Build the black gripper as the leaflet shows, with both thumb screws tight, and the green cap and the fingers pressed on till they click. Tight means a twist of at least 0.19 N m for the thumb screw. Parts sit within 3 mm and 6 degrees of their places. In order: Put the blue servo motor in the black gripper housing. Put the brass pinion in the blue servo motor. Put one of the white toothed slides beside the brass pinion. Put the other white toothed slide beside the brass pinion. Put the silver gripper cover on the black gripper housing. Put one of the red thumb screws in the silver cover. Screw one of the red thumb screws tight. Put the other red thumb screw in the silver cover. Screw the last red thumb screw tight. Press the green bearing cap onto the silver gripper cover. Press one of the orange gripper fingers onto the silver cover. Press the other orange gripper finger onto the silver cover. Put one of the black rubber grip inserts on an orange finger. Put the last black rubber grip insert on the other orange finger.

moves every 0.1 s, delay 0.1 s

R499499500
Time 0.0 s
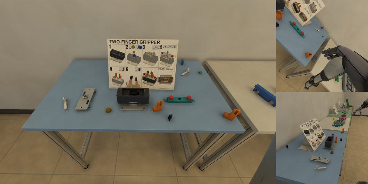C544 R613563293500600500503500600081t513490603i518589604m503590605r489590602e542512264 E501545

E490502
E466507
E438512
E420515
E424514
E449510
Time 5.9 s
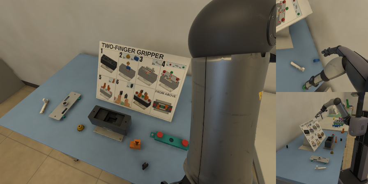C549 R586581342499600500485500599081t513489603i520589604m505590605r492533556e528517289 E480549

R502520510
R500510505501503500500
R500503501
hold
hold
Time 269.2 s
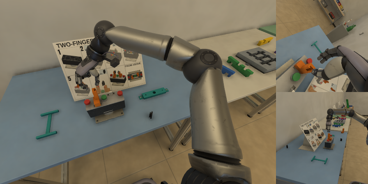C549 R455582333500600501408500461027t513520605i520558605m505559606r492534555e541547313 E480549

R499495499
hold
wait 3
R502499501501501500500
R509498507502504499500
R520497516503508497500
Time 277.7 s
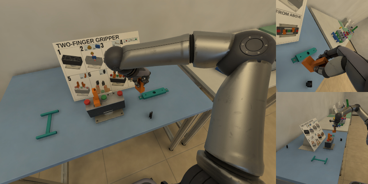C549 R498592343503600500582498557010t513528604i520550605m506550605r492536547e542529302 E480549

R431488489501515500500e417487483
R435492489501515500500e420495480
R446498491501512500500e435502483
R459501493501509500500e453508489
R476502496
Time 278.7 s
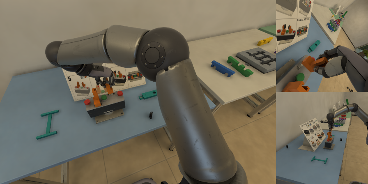C549 R469589339504600501593496537010t513528604i520550605m506550605r492536547e510529296 E480549

R500501497501502501500
R501503496502504501500e497497496
R501506496e495497494
R501508497501503500500e494498494
R500510499
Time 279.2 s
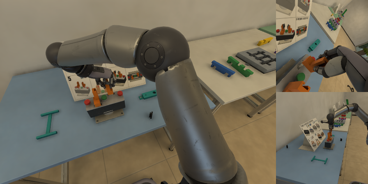C549 R469590338503600502594497534010t513528604i520550605m504550605r492536547e510528295 E480549

R500510499
R500509500
R500507499t501519493m500491496
R500506499
R500505499
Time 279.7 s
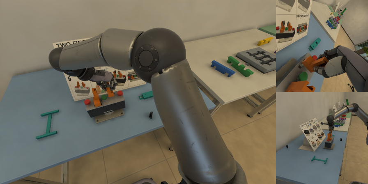C549 R469594338503600502594497533010t513528604i520550605m504550605r492536547e508529294 E480549

hold
hold
hold
hold
R500502499
R500505499501499500500
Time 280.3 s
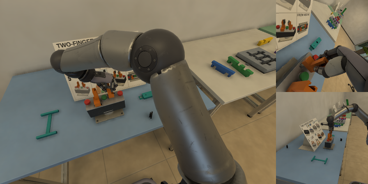C549 R469595338503600502594497533010t513528604i520550605m504550605r492536547e508529295 E480549

R500507499
R500508499501498501500
R500508499
R500509499
R500510499
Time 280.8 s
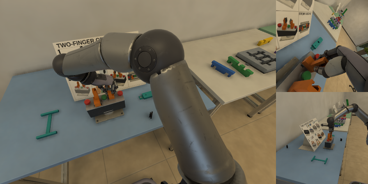C549 R469598338502600503594497534010t513528604i520550605m504550605r492536547e508529295 E480549

R500511499
R500510500
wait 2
R499508501
R499505501
R499501501
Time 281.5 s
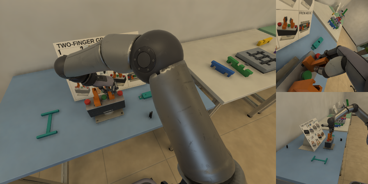C548 R469600339502600504594497534009t512528604i520550605m504550605r492536547e508530296 E480549

R499497500498500499500
R499494500
hold
hold
hold
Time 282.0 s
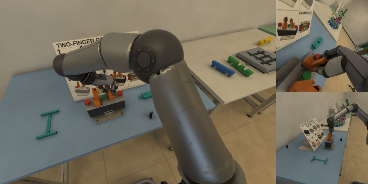C549 R469598338503600502594497535010t513528604i520550605m504550605r492536547e508529295 E480549

R500497499
hold
hold
R500498498t502517494i498492497m501492496
R500500498t501512496i499494498m500494497
Rt500504499i500498499m500498499
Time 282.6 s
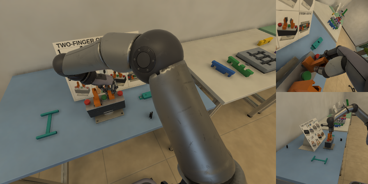C549 R469598338503600502594497534010t513528604i520550605m504550605r492536547e508529294 E480549

Rt500499500i500501500m499501500
Rt500498500i500502500m499502500
Rt500497500i500503500m499503500
Rt500496500i500504500m500504500
Rt500495500i500506500m501506500r500499504
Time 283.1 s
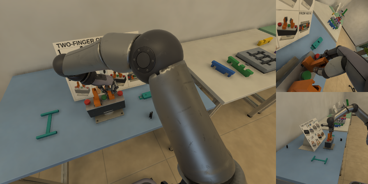C549 R469598338503600502594497534016t513525604i520553605m504553605r492536547e508529295 E480549

Rr500498505
Rr500498506
Rr500499505
Rr500500504
hold
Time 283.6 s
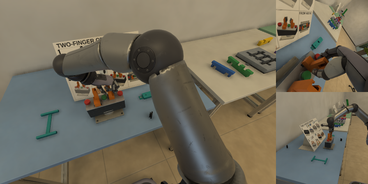C549 R469598338503600502594497534025t513520604i520559605m505558605r492534553e508529295 E480549

hold
R500491499e504499501
R500482499499500501500
R500469500
R501462499499500502500
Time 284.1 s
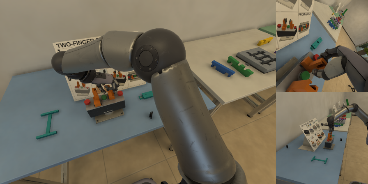C549 R469595338502600502594497534026t513520604i520559605m505558605r492534555e509529295 E480549

R500463499499500502500
R500469499
R500480499
hold
hold
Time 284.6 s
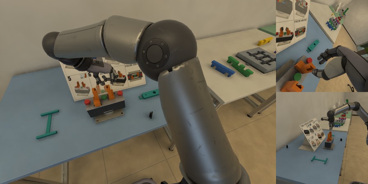C549 R469583338500600501594500534026t513520604i520559605m505558605r492534555e511525292 E480549

hold
hold
B500501500
B495508500
B488520499
R498499496500500500500 B479534498
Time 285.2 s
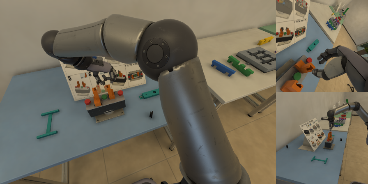C549 R469583338500600500594500534026t513520604i520559605m505558605r492534555e511525291 E480549

B474543498
B473546499
B476541499
B482531499
B490516499
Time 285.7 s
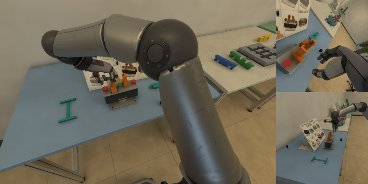C548 R470583338500600501594500534026t513520604i520559605m505558605r492534555e512525293 E480549

R503500503
hold
hold
hold
hold
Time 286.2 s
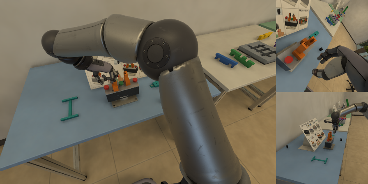C549 R469583338500600500594500534026t513520604i520559605m505558605r492534555e511525291 E480549

hold
hold
R510505501500503500500
R521511503500506500500
R536519506500510500500
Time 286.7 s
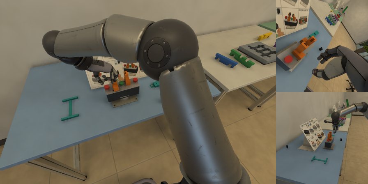C549 R470584338500600500594500533026t513520604i520559605m505558605r492534555e511525292 E480549

R548525508500513500500e530498510
R556530509500515500500e534499512
R560532510500516500500e536501513
R561533510500517500500e535503512
R562533510500517500500e534505512
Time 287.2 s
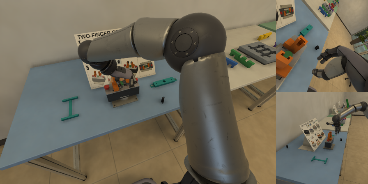C549 R492596342500600500599500513026t513520604i520559605m505558605r492534555e525524297 E480549

R562533509500517500500e534507512
R561533509500517500500e533509511
R561533509500517499500e531511511
R561532510500517499500e530513511
R559532509499516499500e528515511
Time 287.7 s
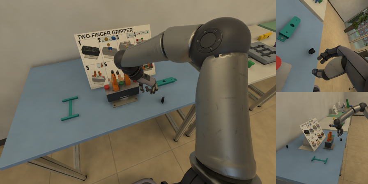C549 R514608346500600500600500492026t513520604i520559605m505558605r492534555e535527300 E480549

R554531508500515500500e526515510
R542529506500511500500e519515509
R528525504500508500500
R515517502
hold
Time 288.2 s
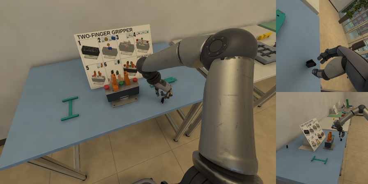C549 R533620349500600499597500475026t513520604i520559605m505558605r492534555e545533304 E480549

hold
hold
hold
R501503499
R502506499501501499500
R502510499
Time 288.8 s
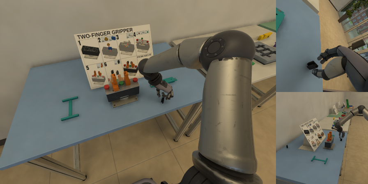C549 R534622349500600500597500474026t513520604i520559605m505558605r492534555e545534305 E480549

R501511499
R500509499
hold
hold
Rt500504500i500495500m501495500
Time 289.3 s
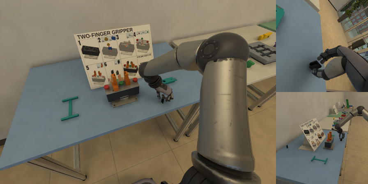C549 R534625349501600500596500474026t513520604i520559605m505558605r492534555e544535306 E480549

Rt500505500
Rt500505500i500494500m500495500
Rt500504500i500494500m500494500
Rt500504500i500494500m500494500
Rt500504500i500494500m500494500
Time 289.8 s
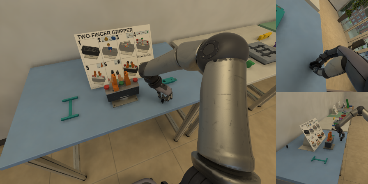C549 R534625349501600500596500474013t513526604i520551606m505551606r492534555e544535306 E480549

Rt500501500i500494500m500494500
Rt500503499i499498499m500498499
Rt501509497i499497498m500497497r500500499
Rt501514496i498496498m499496497r500500497
hold
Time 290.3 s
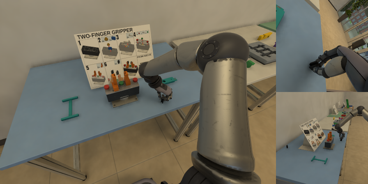C549 R534625349500600500596500474009t513527604i520548605m506548605r492534554e544535306 E480549

Ri499494498m499495498
Rm500494498r500500498
Rr500500498
Rr500500498
hold
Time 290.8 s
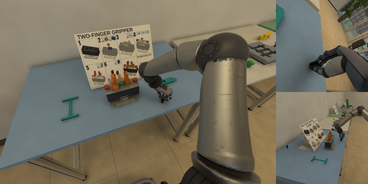C549 R534625349501600500596500474009t513527604i520548606m506549606r492534551e544535306 E480549

Rm499494497r500500498
R499497499
R497489500500499500500
R494478500500498500500r500501498
R484466501500495500500e498487491
